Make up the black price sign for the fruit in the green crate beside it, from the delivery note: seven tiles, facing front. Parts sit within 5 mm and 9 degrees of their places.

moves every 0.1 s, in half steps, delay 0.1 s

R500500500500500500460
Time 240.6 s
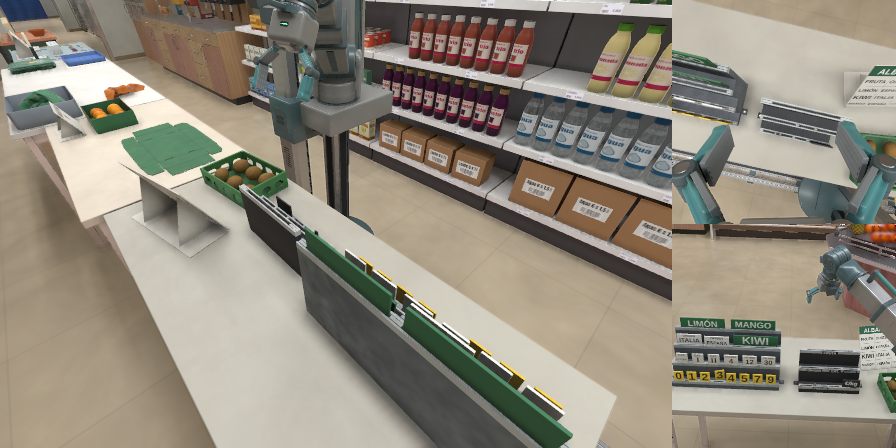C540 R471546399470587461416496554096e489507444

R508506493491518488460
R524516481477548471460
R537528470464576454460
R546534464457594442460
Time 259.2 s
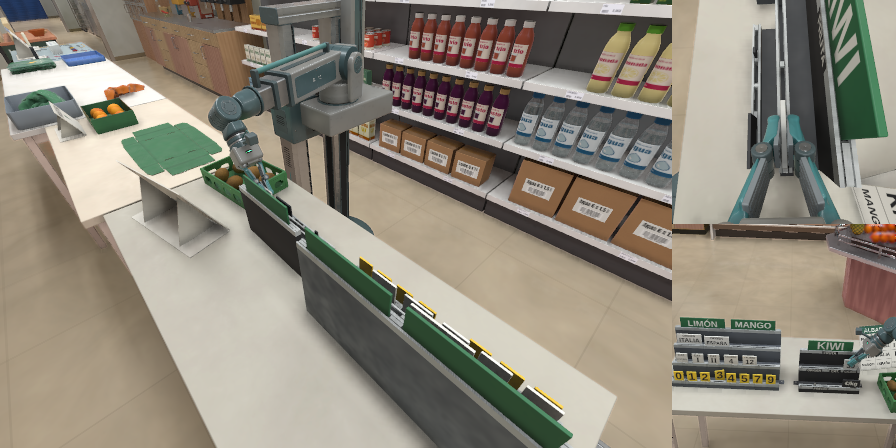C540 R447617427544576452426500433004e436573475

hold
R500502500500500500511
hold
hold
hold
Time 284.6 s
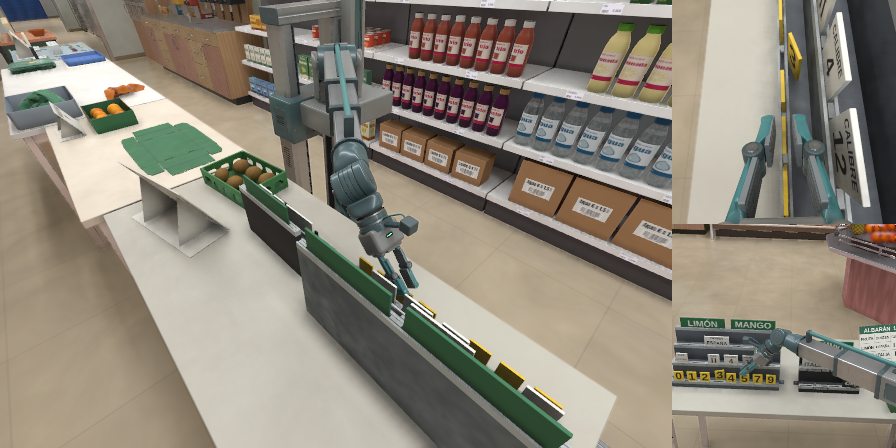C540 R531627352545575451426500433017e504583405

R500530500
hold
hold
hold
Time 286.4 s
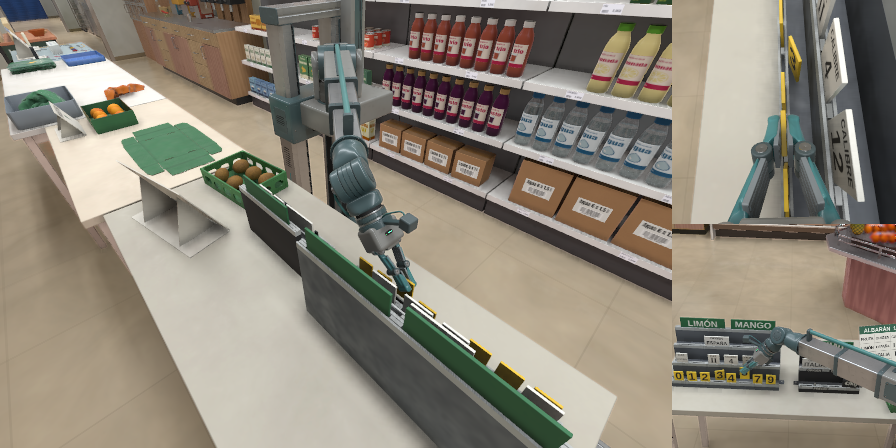C540 R530616354545575451426501433004e503573407

R462402584
R451440608
R442476624
R435508629
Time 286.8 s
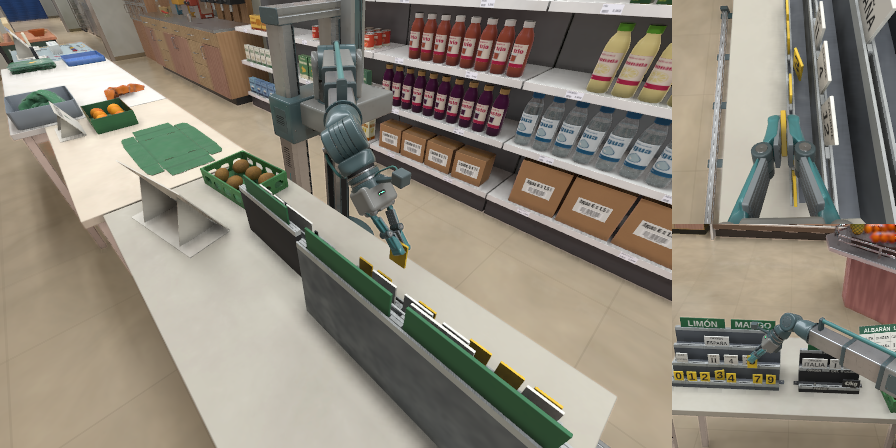C540 R525604365545575451426501433004e497563421

R429526628
R420536623
R412540616
R405542609
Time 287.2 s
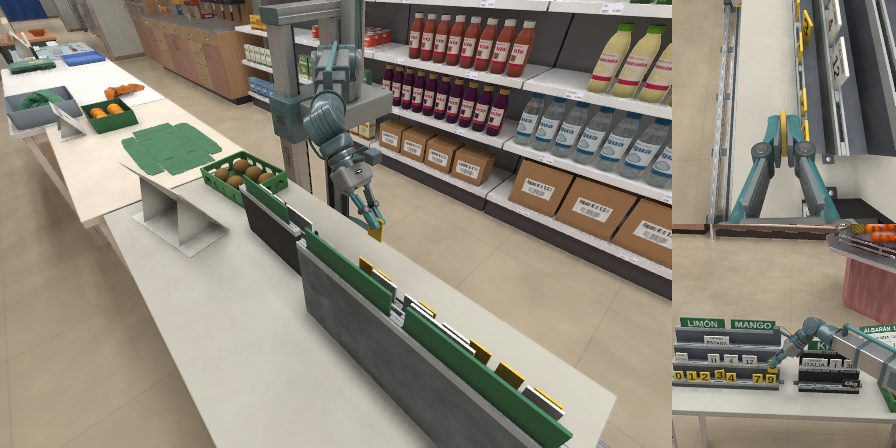C540 R514608385545575451426501433004e488567440

R399542604
R394542599501500503500
R390544594
R386542590
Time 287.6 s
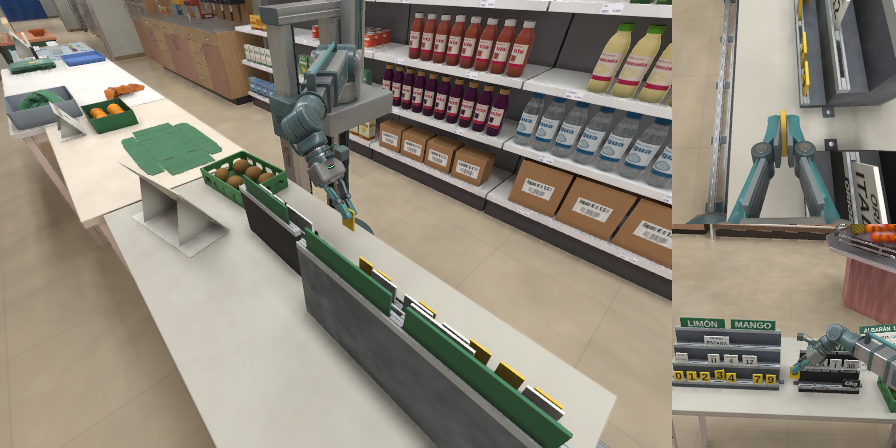C540 R498614401545575451426501433004e475572455

R382542588
R383540582
R390538574
R401532562
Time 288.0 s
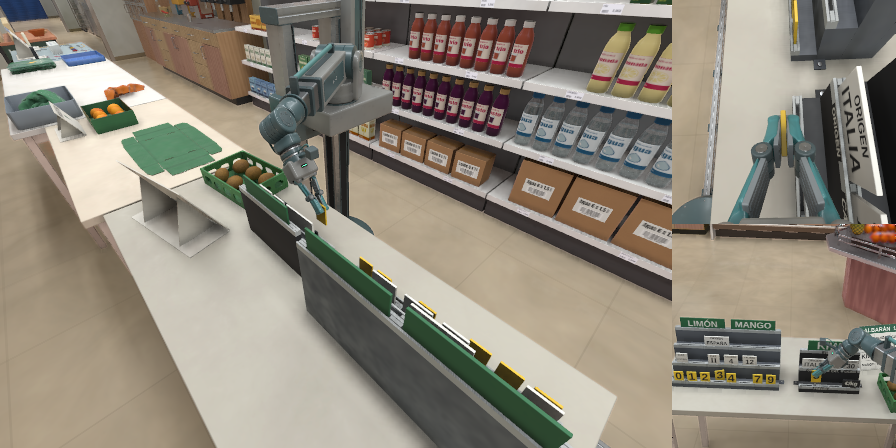C540 R479621415545575451426500433004e461577467

R419526551
R441518536
R465512522
hold
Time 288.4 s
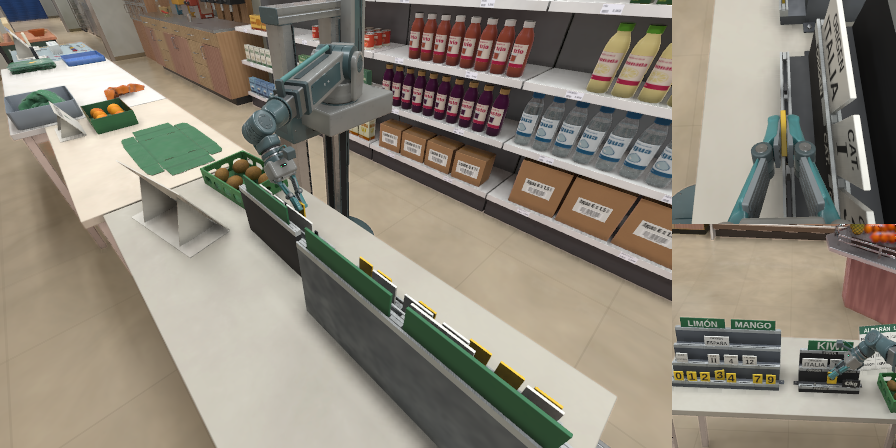C540 R468624422545575451426500433004e453579473

hold
hold
hold
R500504500
R501510498
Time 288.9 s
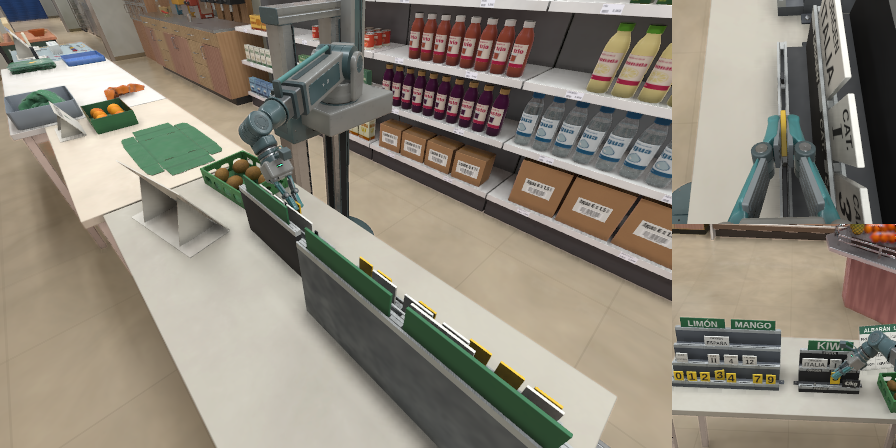C540 R467625422545575451426500433004e452579473

R503516499
R500520500
R500522500
R500524500
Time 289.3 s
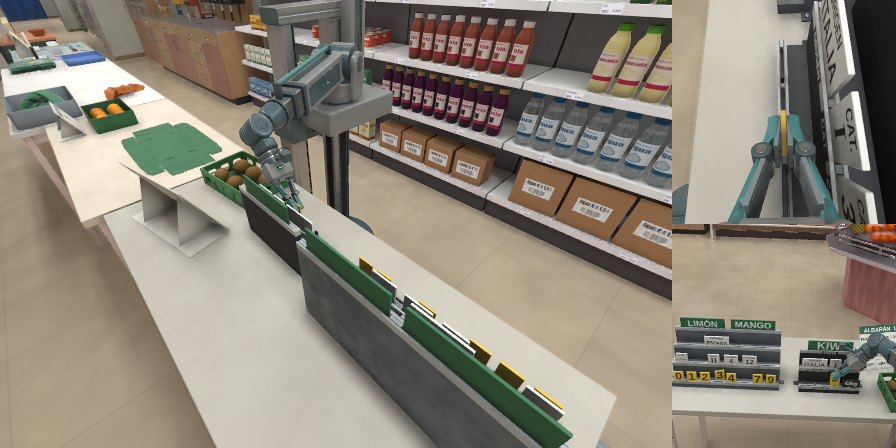C540 R467628422545575451426500433004e452582473

R500526500
R500524500
R500518500
hold
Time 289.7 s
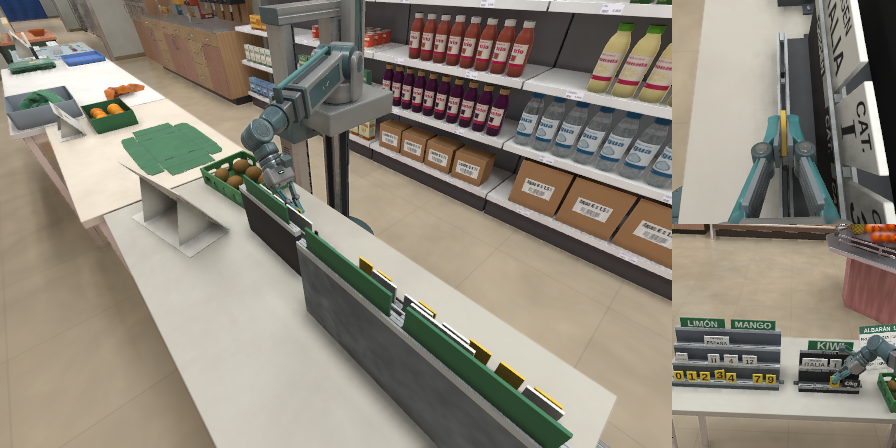C540 R467631422545575451426500433004e452585473

hold
R500502500
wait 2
R500502500500500500511
hold
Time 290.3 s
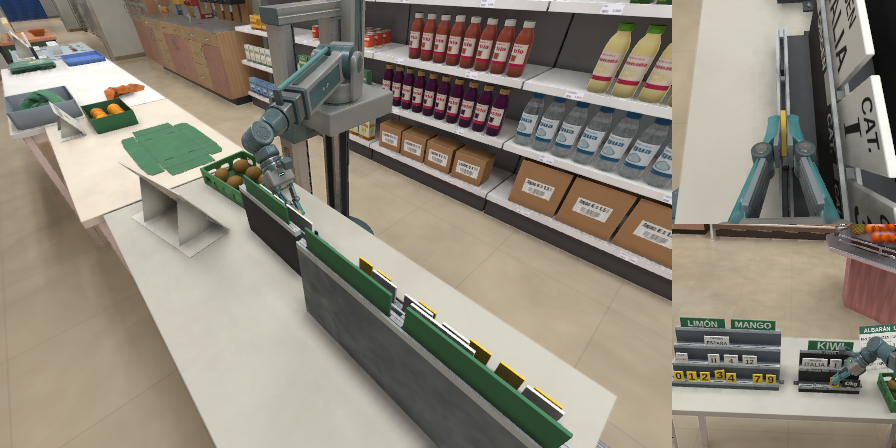C540 R467632422545575451426500433004e452585473

hold
hold
hold
hold
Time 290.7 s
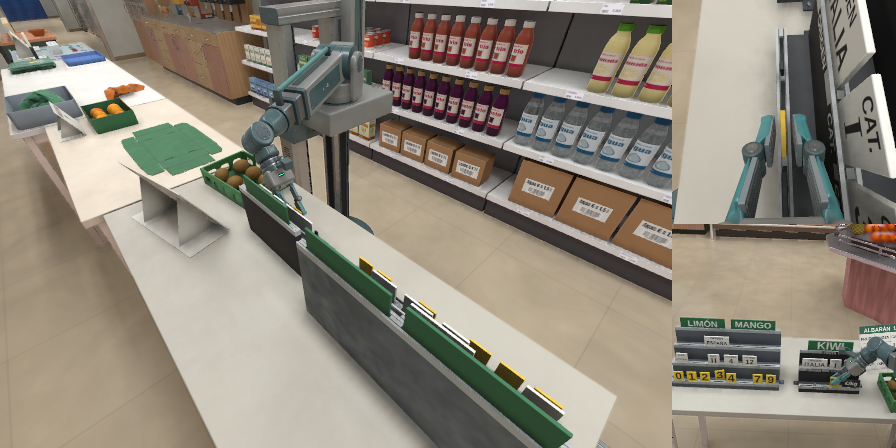C540 R467632422545575451426500433017e452585473

R500486500
R500458500
R513436489
R539424471
